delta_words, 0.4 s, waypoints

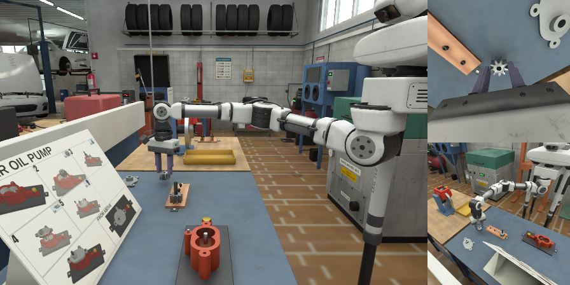R -182 332 964, 0 100 0, -90 0 44, 38. Base. Camera 383, 0 23 97, 100 0 0

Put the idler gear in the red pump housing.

R right 18 up 58 near 50 ccw 7 close 6 B500500500
